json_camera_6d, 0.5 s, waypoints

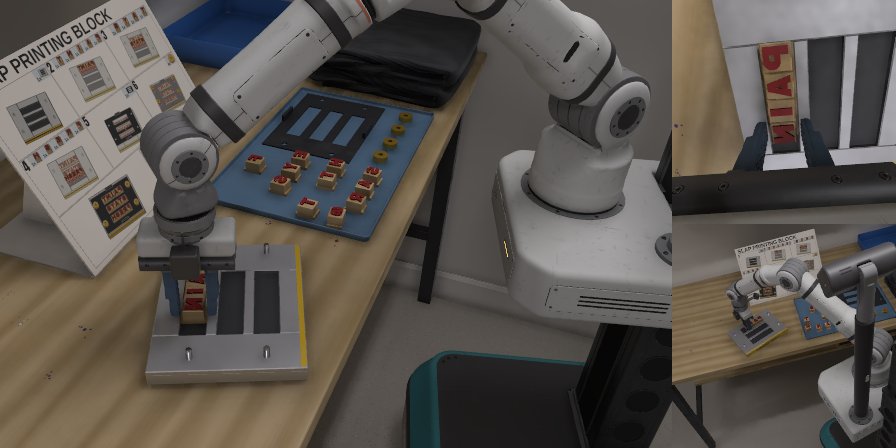R -180 101 890, -5 81 59, 100 -1 9, 35. Camera 655, 5 -81 -59
{"arm": {"position": [-0.180, 0.101, 0.890], "rotation": [-0.077, -0.591, 0.803, 0.996, -0.005, 0.092], "gripper": 0.035}}

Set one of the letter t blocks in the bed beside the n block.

{"arm": {"position": [-0.148, 0.046, 0.927], "rotation": [-0.016, -0.590, 0.807, 0.999, 0.032, 0.044], "gripper": 0.038}}
